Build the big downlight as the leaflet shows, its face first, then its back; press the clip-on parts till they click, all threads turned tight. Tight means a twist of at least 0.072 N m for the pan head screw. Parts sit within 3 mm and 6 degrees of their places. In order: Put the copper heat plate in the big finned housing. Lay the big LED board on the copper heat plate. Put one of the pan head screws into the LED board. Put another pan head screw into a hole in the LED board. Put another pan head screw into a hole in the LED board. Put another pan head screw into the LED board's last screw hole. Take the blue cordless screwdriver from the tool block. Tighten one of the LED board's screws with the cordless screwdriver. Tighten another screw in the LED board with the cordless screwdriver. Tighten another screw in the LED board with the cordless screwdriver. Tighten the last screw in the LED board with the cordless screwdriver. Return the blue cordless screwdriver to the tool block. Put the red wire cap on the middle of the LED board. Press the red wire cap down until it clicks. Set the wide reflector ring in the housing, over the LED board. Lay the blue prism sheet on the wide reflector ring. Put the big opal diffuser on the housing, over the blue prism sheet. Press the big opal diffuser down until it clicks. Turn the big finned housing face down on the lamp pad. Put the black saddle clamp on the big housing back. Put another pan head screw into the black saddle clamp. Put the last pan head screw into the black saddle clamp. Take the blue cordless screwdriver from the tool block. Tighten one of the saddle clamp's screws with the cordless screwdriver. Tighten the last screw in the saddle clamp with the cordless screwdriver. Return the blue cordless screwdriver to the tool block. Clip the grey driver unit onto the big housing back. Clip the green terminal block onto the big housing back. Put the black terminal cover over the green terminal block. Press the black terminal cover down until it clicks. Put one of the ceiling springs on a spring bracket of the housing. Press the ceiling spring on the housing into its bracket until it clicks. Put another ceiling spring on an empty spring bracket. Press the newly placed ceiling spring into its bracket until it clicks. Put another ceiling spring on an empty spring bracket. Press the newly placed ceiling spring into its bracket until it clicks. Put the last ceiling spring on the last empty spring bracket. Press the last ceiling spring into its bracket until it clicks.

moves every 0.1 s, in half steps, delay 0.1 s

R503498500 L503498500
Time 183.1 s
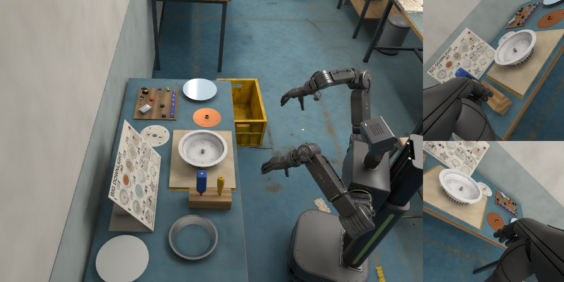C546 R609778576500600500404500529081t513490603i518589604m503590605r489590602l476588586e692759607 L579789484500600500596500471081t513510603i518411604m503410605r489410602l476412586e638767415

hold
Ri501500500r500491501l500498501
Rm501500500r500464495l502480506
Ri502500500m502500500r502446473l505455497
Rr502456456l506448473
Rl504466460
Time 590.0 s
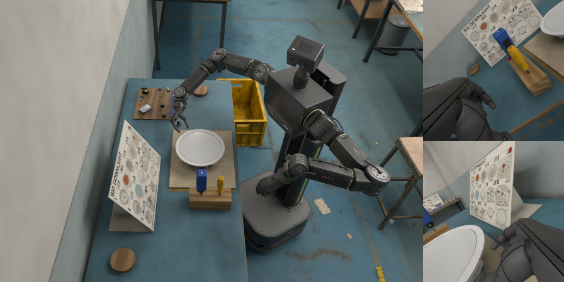C546 R477828580556538427420502440025t512513605i513566606m506537562r492533555l482533550e525784668 L568793459500600500599500512025t513487605i513435605m505464563r492466555l482467550e665762456

R499524507462500473500e521596470 L524488470500504500500
R500520506463500475500e520586466
R501512504473500482500e513560473
R501506501484500490500
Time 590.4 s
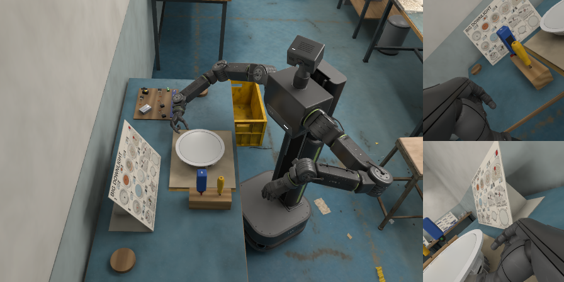C546 R476831581560514421420501439025t512513605i513566606m506537562r492533555l482533550e528798663 L571792456500600500599500511025t513487605i513435605m505464563r492466555l482467550e667764457

hold
hold
hold
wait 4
L503500503
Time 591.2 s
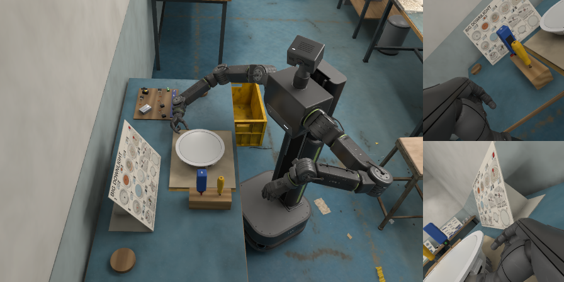C546 R476831581560511421421501439025t512513605i513566606m506537562r492533555l482533550e528800662 L571792456500600500599500511025t513487605i513435605m505464563r492466555l482467550e667764457

hold
hold
L501498501
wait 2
R510500493
R517500483e511516500
R521500476e516520499
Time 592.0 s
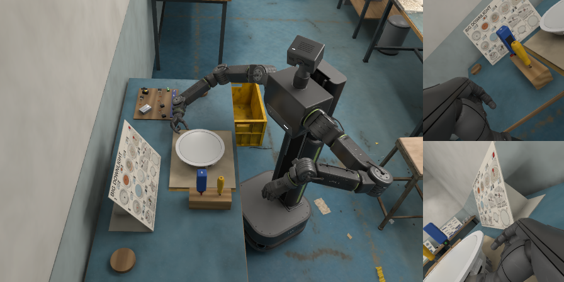C546 R477831580560511421421501439025t512513605i513566606m506537562r492533555l482533550e529800663 L571792456500600500599500511025t513487605i513435605m505464563r492466555l482467550e667764457

R523500475e514522497
R521502476e511516497
R520502477e510516496
R516500484
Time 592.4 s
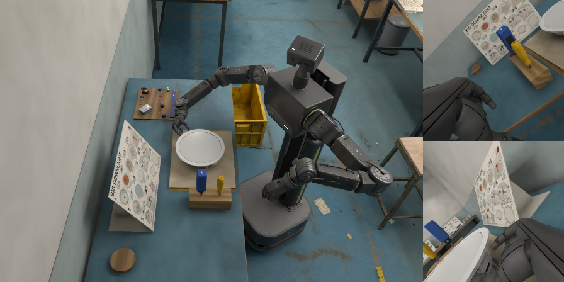C546 R480831576560511421421501439025t512513605i513566606m506537562r492533555l482533550e531804662 L571792456500600500599500511025t513487605i513435605m505464563r492466555l482467550e667764457

R508500491
L501500501
Rt500503500i500497500
Rt500505500i500494500
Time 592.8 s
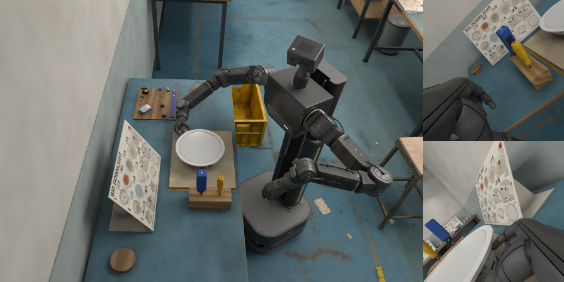C546 R482832574560511421421501439025t512513605i513565606m506537562r492533555l482533550e532804662 L571792456500600500599500511025t513487605i513435605m505464563r492466555l482467550e667764457

Rt500505500
Rt500505500i500494500
Rt500505500i500494500
Rt500505500i500494500
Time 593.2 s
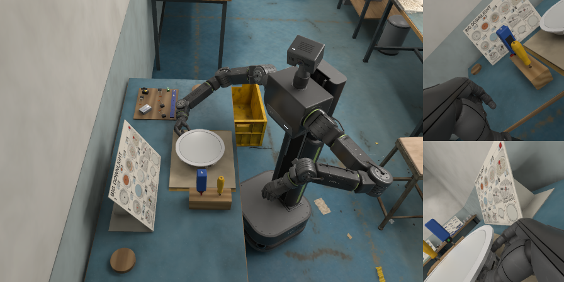C546 R482832574560511421421501439016t512519605i513559606m506537562r492533555l482533550e532804662 L571792456500600500599500511025t513487605i513435605m505464563r492466555l482467550e667764457

Rt500506500i500494500
Rt500505500i500493500
Rt501507498i501491498
Rt503524491i505475490m500500498r500501498l500500498
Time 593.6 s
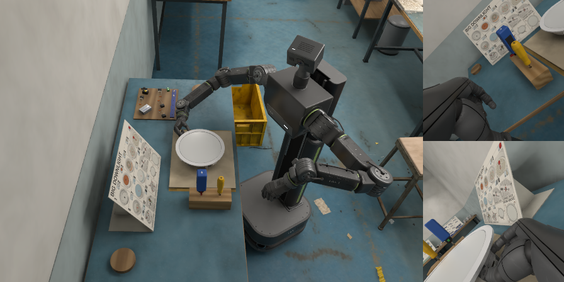C546 R482832574560511421421501439011t512523605i512555606m506537562r492533555l482533550e532804662 L571792456500600500599500511025t513487605i513435605m505464563r492466555l482467550e667764457

Rt503529487i506471485m500500497r500500497l501500498
Rt502522492i504478490
Ri504479491m500500497r500500498l501501498
Rt502521493r500500498
Rm500500497r500500498l500500498
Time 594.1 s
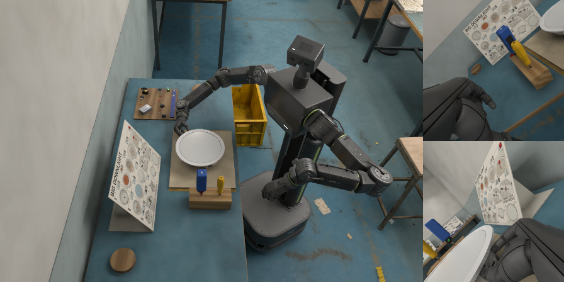C546 R482832574561511421421501439009t513524604i513554605m506537558r492534552l482533547e532804662 L571792456500600500599500511025t513487605i513435605m505464563r492466555l482467550e667764457

hold
Rm500500497r500500498l500500498
hold
hold
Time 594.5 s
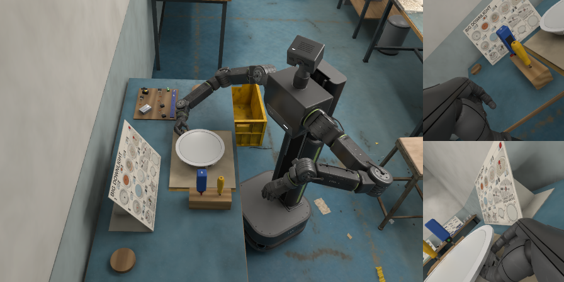C546 R482832574561511421421501439009t513524604i513554605m506537555r492534550l482533545e532804662 L571792456500600500599500511025t513487605i513435605m505464563r492466555l482467550e667764457

R501498501m500501498r500501498l500501498
hold
hold
hold
Rr500501499l500501499
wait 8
R501488501503500503500
R503476500506500506500
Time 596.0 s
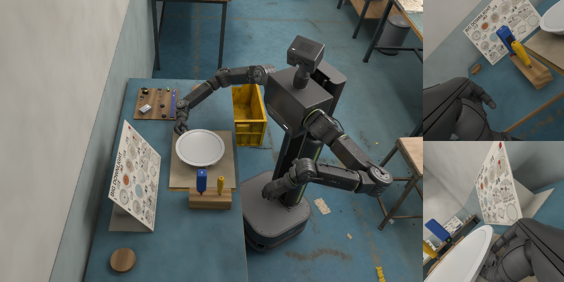C546 R482832574561511421421501439010t513524604i513554605m506538553r492535547l482535542e532804662 L571792456500600500599500511025t513487605i513435605m505464563r492466555l482467550e667764457

R500462503510500510500t502523492i504476490r499501500e501480518
R496456510513502513500t503527489i505472487e503478520
R487454521514500514500t504531486i506468484e501476518
R479452533516500513500t503535483i505465480e497474517
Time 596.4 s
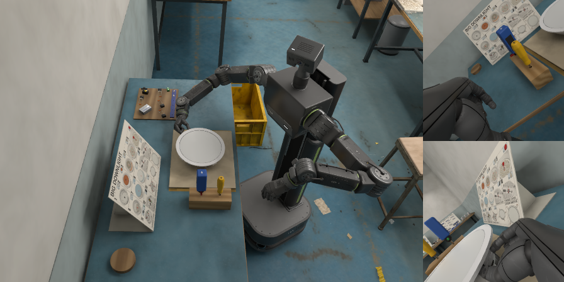C546 R481827575560520422420501439010t513524604i514554606m506538553r491536547l482535542e532800665 L571792456500600500599500511025t513487605i513435605m505464563r492466555l482467550e667764457

R473454538516500513500t505538479i508462476e496474516
R470456541516500513500t507541475i510460472
R465460547514500514500
R459462555513500513500t507539477i510458472
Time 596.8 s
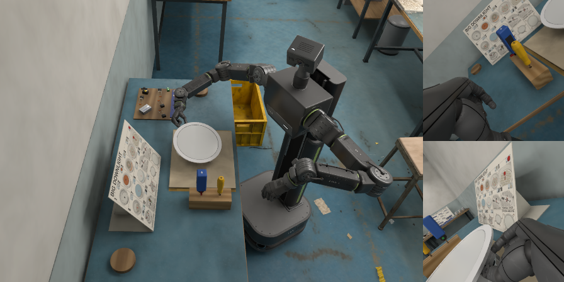C546 R477821581558531425421501439008t511526604i512555605m506538553r491536547l482535542e531795668 L571792456500600500599500511025t513487605i513435605m505464563r492466555l482467550e667764457

R456466561514500511500i510457471
R455466562514500511500
R459468558513500510500
R463470554511500511500
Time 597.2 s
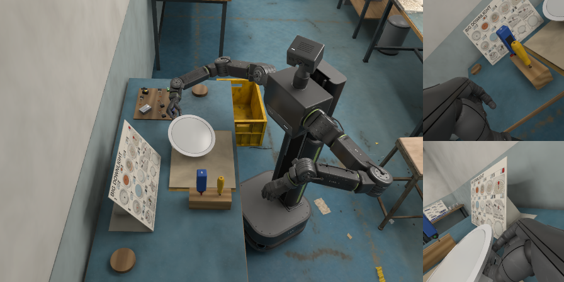C546 R469816590555541428420501439008t510527603i512557605m506538553r491536547l482535542e529790669 L571792456500600500599500511025t513487605i513435605m505464563r492466555l482467550e667764457

R466472548510500510500
R470472544511500511500t509536479
R480470528513500510500
R496466510514500511500
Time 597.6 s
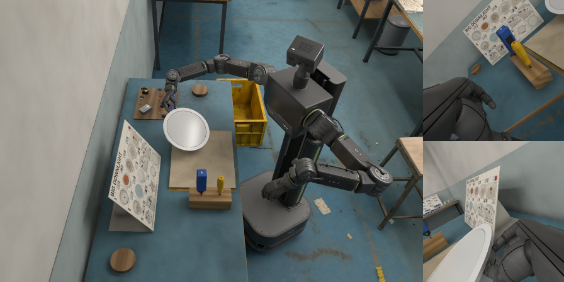C546 R463812598553549431420500439008t510527603i512557605m506538553r491536547l482535542e527786669 L571792456500600500599500511025t513487605i513435605m505464563r492466555l482467550e667764457

R513460487516500513500
R525454472520500517500
R537448458521500518500
R545446446524500518500
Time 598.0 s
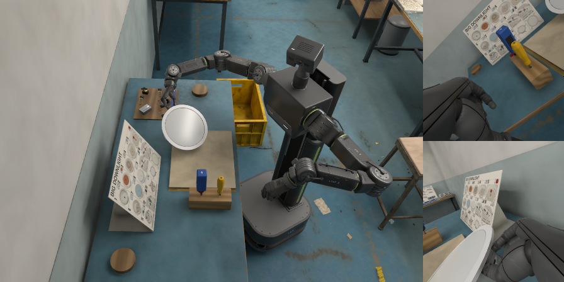C546 R465807596549560437420501439008t512527603i512556605m506538553r491536547l482535542e528779673 L571792456500600500599500511025t513487605i513435605m505464563r492466555l482467550e667764457

R552446439525500520500
R554450435525500520500
R558456431524500521500
R561460425524498521500
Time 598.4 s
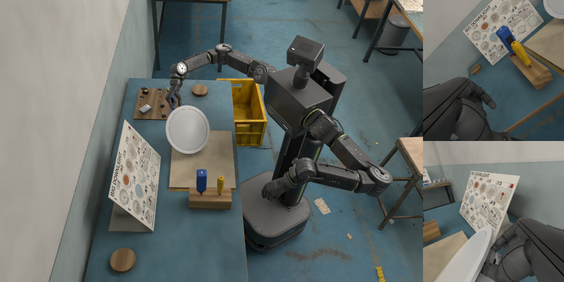C546 R472799586541574447420501440008t513527603i512556605m506538553r491536547l482535542e528774674 L571792456500600500599500511025t513487605i513435605m505464563r492466555l482467550e667764457

R563460422524498518500i510457473
R563458419524500518500e460522458
R563458419523500520500e452520444
R568462415523500520500e443520427 L503498500500500500500
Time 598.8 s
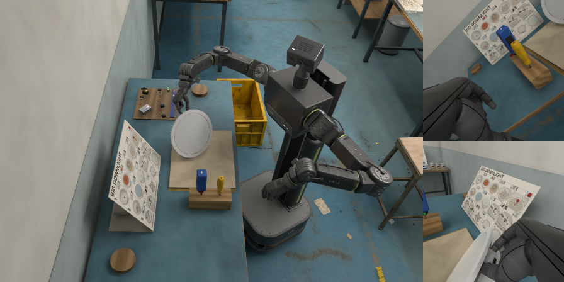C546 R482793574532586459420501440008t513527603i512556605m506538553r491536547l482535542e522777667 L571792456500600500599500511025t513487605i513435605m505464563r492466555l482467550e667764457

R571468412524500521500e438512415
R572474408525500520500e433496405
R572482408524500518500e435478398
R573490409523498517500e440446398
